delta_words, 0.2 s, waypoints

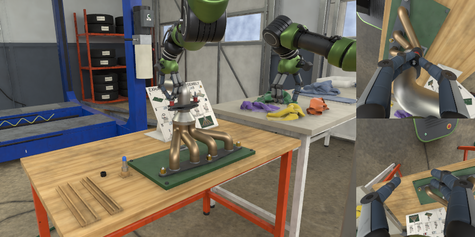R 383 171 921, 0 100 0, -88 0 -47, 62, tips 0 -40 145, 12 39 146, -12 39 147. L -33 177 1055, 9 99 -8, -82 12 56, 9, tips 0 13 145, 12 -10 147, -12 -16 146. Base. Camera 453, 0 25 97, 100 1 0

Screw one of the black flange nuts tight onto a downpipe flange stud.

R right 0 tipaway 0 open 1t500500500i500500500 L right 2 away 4 tipaway 1 cw 30 close 9t500485494i500513494m500510496 B500500500
